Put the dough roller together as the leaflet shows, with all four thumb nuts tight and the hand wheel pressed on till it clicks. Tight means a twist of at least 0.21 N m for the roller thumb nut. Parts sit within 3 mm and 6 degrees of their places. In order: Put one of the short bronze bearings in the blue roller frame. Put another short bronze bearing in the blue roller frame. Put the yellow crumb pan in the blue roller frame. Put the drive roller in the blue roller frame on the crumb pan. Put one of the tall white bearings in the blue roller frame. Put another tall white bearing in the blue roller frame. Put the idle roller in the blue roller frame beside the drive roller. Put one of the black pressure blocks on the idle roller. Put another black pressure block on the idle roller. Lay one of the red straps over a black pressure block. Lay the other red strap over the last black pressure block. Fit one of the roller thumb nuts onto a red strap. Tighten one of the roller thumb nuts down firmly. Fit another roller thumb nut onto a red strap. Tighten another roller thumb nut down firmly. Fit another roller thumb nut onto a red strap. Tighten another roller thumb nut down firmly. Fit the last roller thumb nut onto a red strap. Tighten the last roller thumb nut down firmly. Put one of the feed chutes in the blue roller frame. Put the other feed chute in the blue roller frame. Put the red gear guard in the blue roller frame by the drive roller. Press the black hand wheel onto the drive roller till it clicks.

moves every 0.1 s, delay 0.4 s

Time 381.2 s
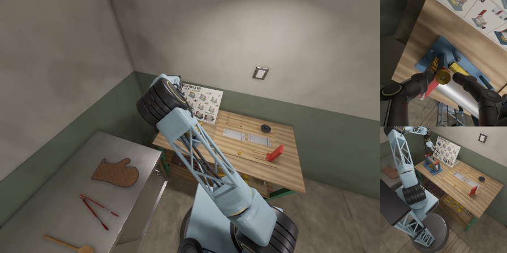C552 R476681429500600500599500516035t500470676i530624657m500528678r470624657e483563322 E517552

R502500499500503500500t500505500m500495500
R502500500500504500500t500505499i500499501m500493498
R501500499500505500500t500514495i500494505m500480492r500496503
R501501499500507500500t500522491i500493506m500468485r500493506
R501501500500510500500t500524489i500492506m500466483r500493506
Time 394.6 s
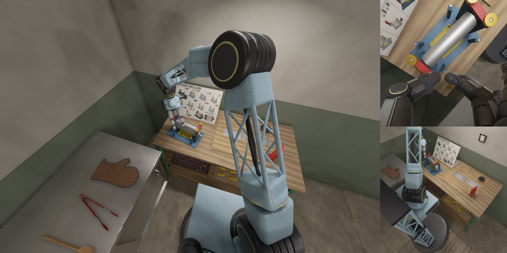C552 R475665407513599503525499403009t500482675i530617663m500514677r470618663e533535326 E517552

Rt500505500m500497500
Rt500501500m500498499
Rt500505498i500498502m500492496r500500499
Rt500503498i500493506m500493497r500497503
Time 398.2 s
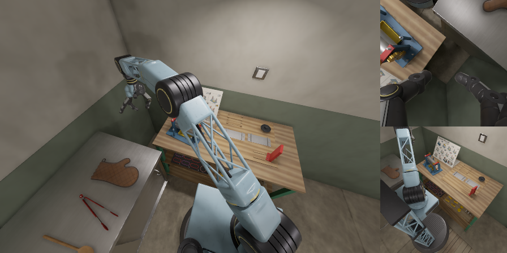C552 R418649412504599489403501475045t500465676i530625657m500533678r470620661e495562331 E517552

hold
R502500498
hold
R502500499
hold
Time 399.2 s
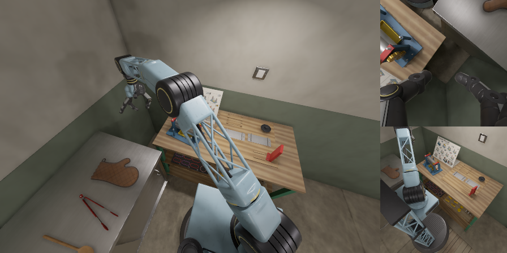C552 R418649411504599489403501475045t500465676i530625657m500533678r470620661e495561331 E517552

B450500503
B449500502
B456500501
B468500501
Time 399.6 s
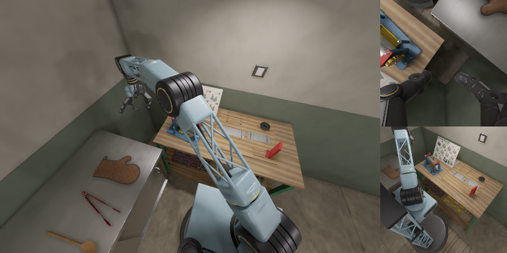C552 R418650411504599489403501475045t500465676i530625657m500533678r470620661e496561332 E517552

B485500501
hold
hold
hold
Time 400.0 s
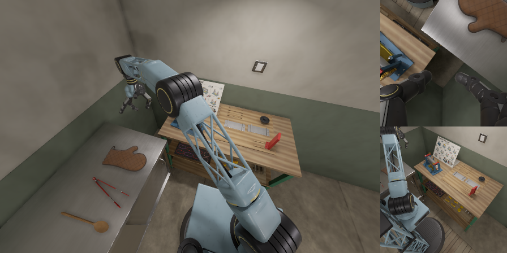C552 R418649412504599489403501475045t500465676i530625657m500533678r470620661e496561333 E517552

hold
hold
hold
hold
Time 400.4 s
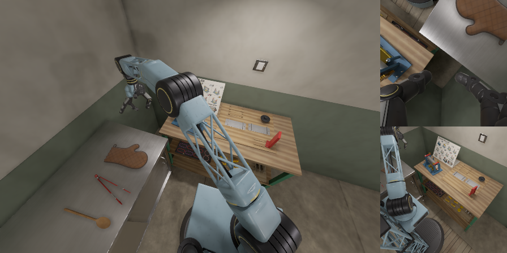C552 R418650411504599489403501475045t500465676i530625657m500533678r470620661e495561330 E517552

hold
hold
R502501498
hold
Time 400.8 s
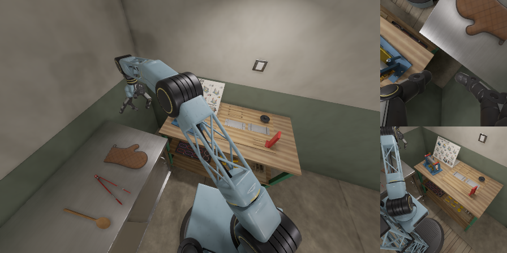C552 R418649411504599489403501475045t500465676i530625657m500533678r470620661e495561331 E517552

R502501499501501500500
R501502501501502500500
R501503501502503501500
R501505501503505501500
R502505501504506501500
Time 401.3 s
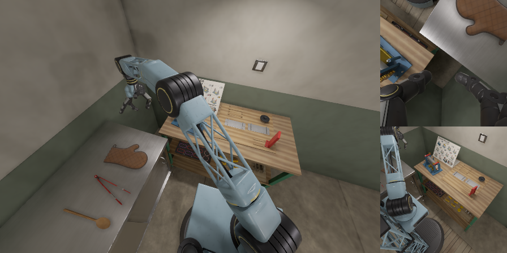C552 R418650411504599489403501475045t500465676i530625657m500533678r470620661e495561330 E517552

R501506502504507501500
R501508503505508502500
R501509503506509502500e493509502
R502508502506510503500
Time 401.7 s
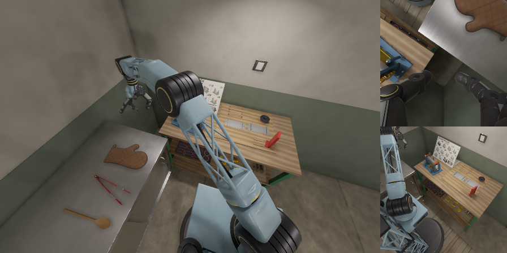C552 R418651412503600492402501480045t500465676i530625657m500533678r470620661e495560330 E517552

R502508503506510503500
R502509502507511504500
R502510501507512505500t500501500e494502497
R503508501507513505500e497502498
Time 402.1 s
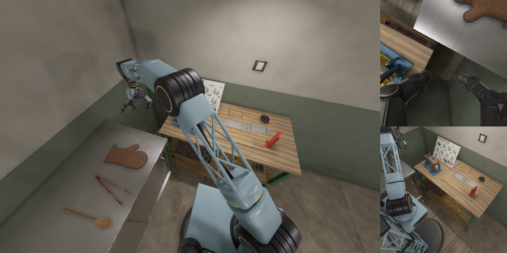C552 R418654413501600498401500490045t500465676i530625657m500533678r470620661e496557328 E517552

R505508501507513506500e496501497
R504508500508513507500e495498495
R504508498507514508500e495498494
R505507497507514509500e496497494
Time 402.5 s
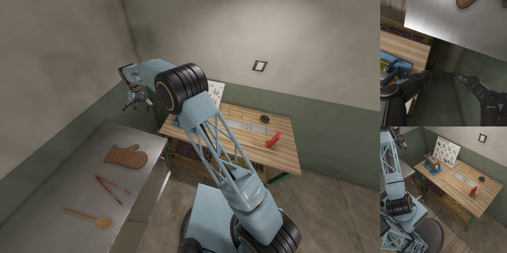C552 R418658415495600508400495508045t500465676i530625657m500533678r470620661e498552325 E517552

R506507495506514509500e497497493
R507506494506514510500e497496493
R508505492506513511500e497495492
R508504490505513512500e498495492
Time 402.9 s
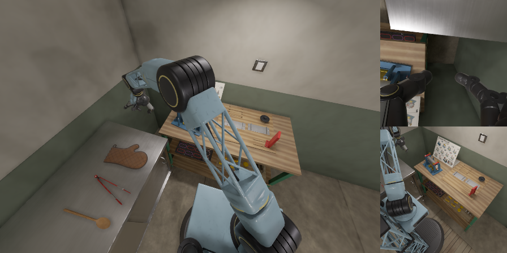C552 R419661416489597520405483527044t500466676i530625657m500533678r470620661e501545321 E517552

R509502488504513513500e498495492
R510502487503513513500e498495492
R510501485502512514500e498495492
R510500483502511515500e498495491
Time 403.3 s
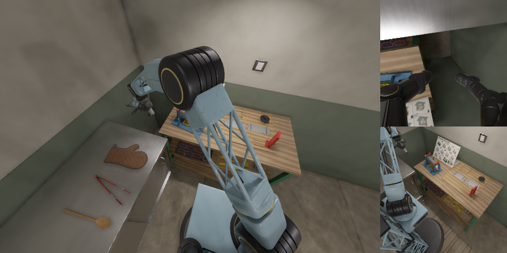C552 R421664414480593532417467544044t500466676i530625657m500533678r470620661e504539316 E517552

R510499481501511515500e498495491
R510498480500510515500e498495491
R511497479499509515500
R512497478498509515500e498496491
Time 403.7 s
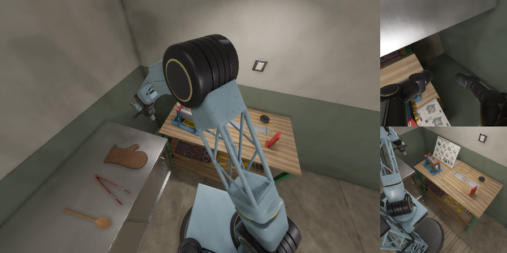C552 R423664408470586541435450557044t500466676i530625657m500533678r470620661e509532310 E517552

R512496477498508514500e496496490
R511495474497507515500e496496491
R512494476497507514500e497497492
R512495477496506513500e497498494
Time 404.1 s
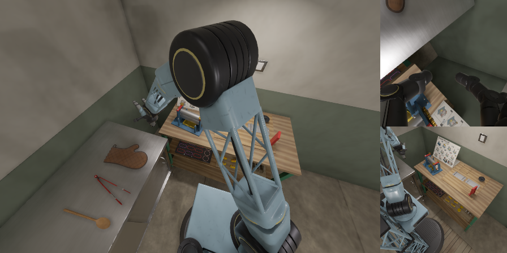C552 R427663400458577548457437565044t500466676i530625657m500533678r470620661e514526305 E517552

R510495477496506513500e497499495
R510494477496505512500e497499495
R510494479496504511500e497500496
R510494481497503510500e496500497
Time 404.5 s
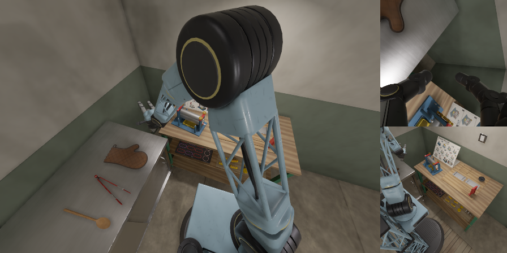C552 R431661390448569551479432571044t500466676i530625657m500533678r470620661e517521299 E517552

R509495482497503509500e495501498
R508496484497502509500e495501499
R508496486497502507500e494503501
R507497489497502506500e494503501
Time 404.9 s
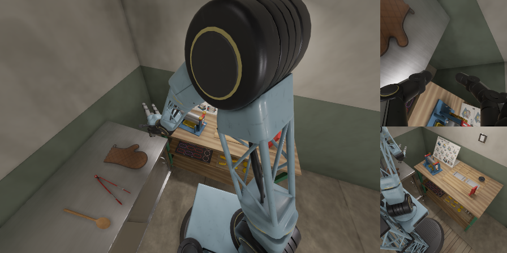C552 R434658381441562552495434575044t500466676i530625657m500533678r470620661e520517294 E517552

R506497491498501505500e493503502
R504498494499500503500
R503499496499500502500
hold
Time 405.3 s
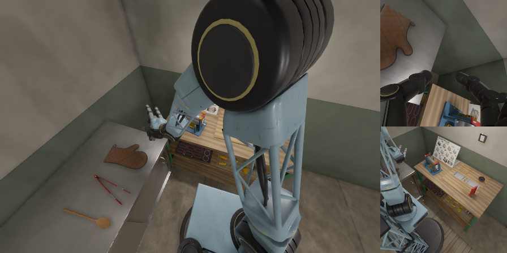C552 R437656374435556552507437578044t500466676i530625657m500533678r470620661e522515291 E517552

hold
hold
R505507498
R509514495
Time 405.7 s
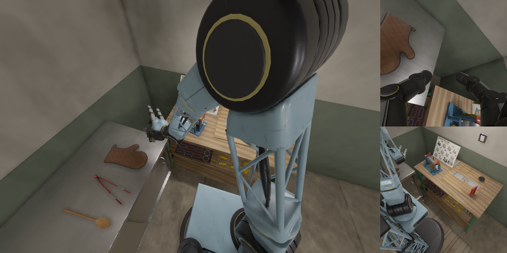C552 R439654370433554551512440579044t500466676i530625657m500533678r470620661e524514290 E517552

R514525492
R519534488
R525546484e467528529
R529553482
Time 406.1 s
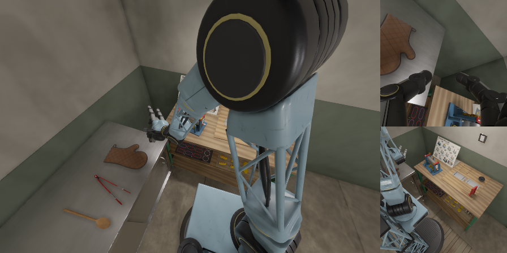C552 R439655370433554551512440579044t500466676i530625657m500533678r470620661e523515291 E517552

R528555481
R528554482
R525552484e464549539
R522550486e465552535
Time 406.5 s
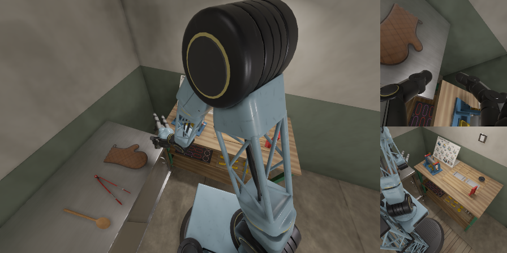C552 R447669365433554551513440579044t500466676i530625657m500533678r470620661e517521299 E517552

R519549488e473554536
R517549489e488556543
R515549491e491557541
R513550492e485559532
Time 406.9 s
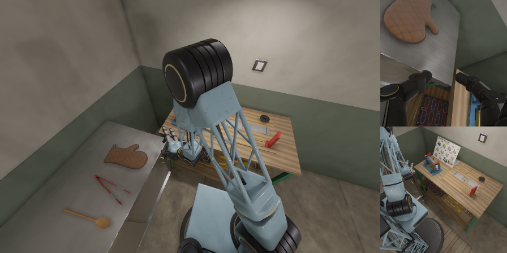C552 R458692357433554551512440579044t500466676i530625657m500533678r470620661e505538316 E517552

R510551492e481560524
R509551494e482560519
R508552496e482558515
R505554497e484559512
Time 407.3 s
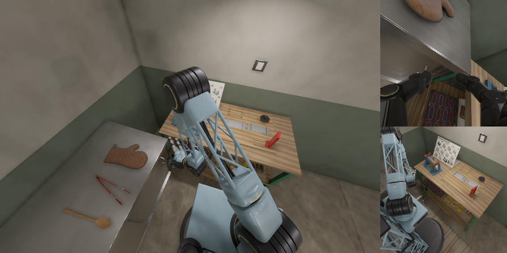C552 R465713352433554551513440579044t500466676i530625657m500533678r470620661e499562334 E517552

R503556497e486561509
R503559499500501500500e489561507
R502560499e491560504
R501558499e493557501
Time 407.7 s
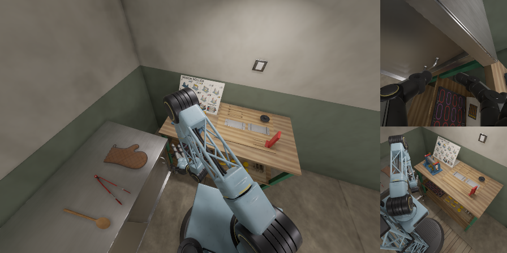C552 R468734350433554551512440579044t500466676i530625657m500533678r470620661e494588344 E517552

R501553499
R501541499
R502528499e495524496
R501515500
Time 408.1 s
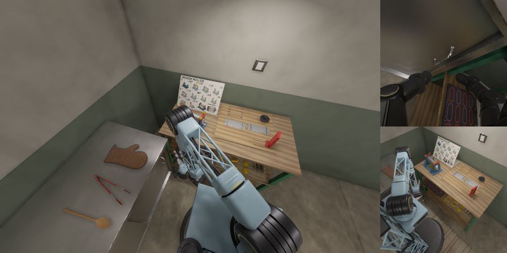C552 R469759349433554551513440579044t500466676i530625657m500533678r470620661e491615349 E517552

R501507499
R501502500
hold
hold
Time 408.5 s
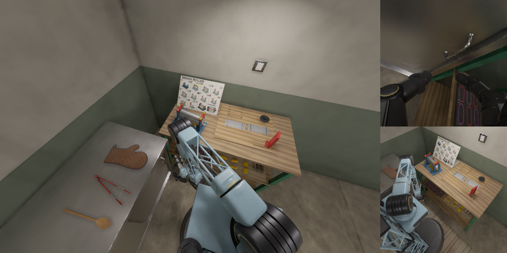C552 R469778349433553551513440579044t500466676i530625657m500533678r470620661e491634349 E517552

R501501499
hold
hold
hold
R500501500
